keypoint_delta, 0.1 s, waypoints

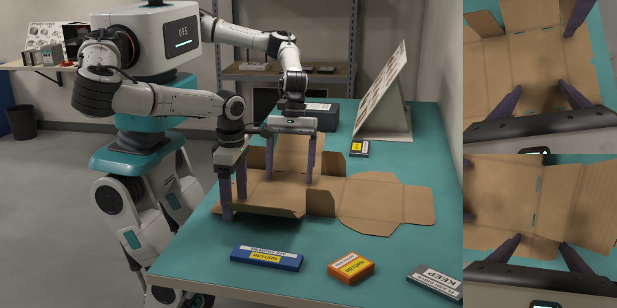R -17 563 1054, 1 100 4, -32 4 -95, 101. L 131 562 1201, -10 95 -30, -95 0 32, 100. Base. Camera 1379, -2 38 93, 100 5 0

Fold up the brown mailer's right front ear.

R510450530499500496501500504 L499512500498500502506499498 B500500500
